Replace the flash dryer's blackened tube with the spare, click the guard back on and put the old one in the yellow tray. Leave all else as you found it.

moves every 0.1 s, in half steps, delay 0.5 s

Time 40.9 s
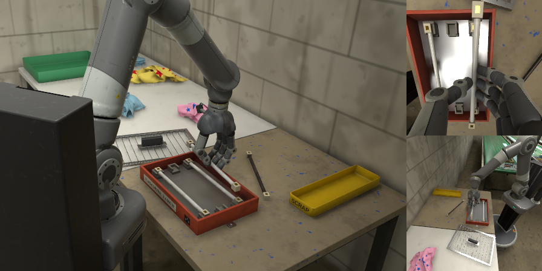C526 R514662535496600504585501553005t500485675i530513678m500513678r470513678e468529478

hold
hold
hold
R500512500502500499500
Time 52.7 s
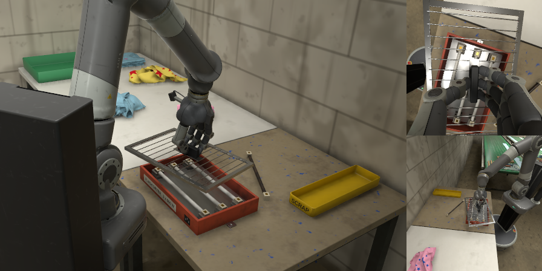C526 R499653537489598517568495573009t500483675i530516678m500515677r470515677e459524465

hold
hold
hold
R498508501501500497500
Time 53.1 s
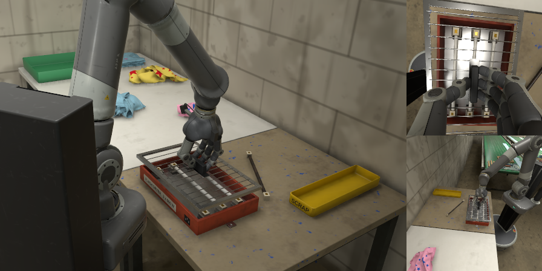C526 R505659526492598519581495559009t500483675i530516678m500515677r470515677e460523463

R498516501504502495500
R500518500
R499516498
R500516500
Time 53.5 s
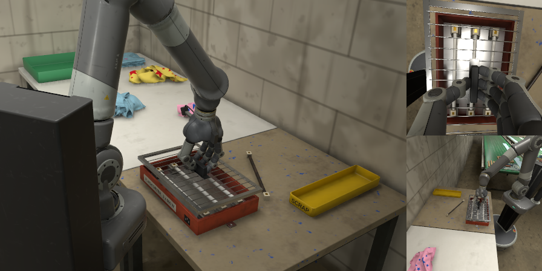C526 R505659526493598518581495558009t500483675i530516678m500515677r470515677e460523463

R500514500
R500514500
R500514500
R500514500
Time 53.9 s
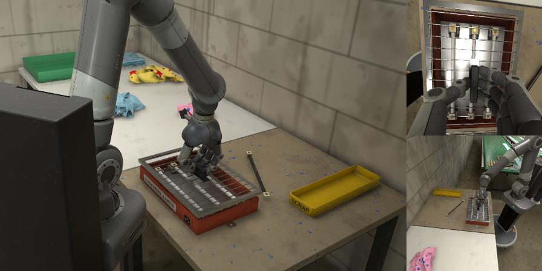C526 R505663526495598520582492557009t500483675i530516678m500515677r470515677e461524464

R499512498t500535480i500478490m500479491r500479491
R501518497
R502524499
R500526500t500536479i500479491m500480491r500480491
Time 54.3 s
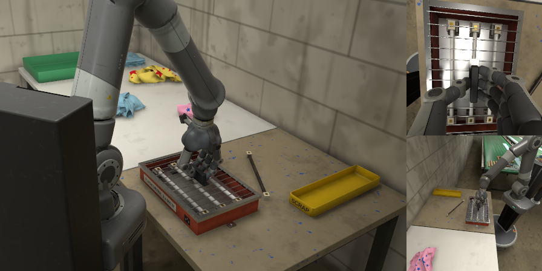C526 R505666526495598520582492557009t500483675i530516678m500515677r470515677e462524466

hold
R502526499
hold
hold
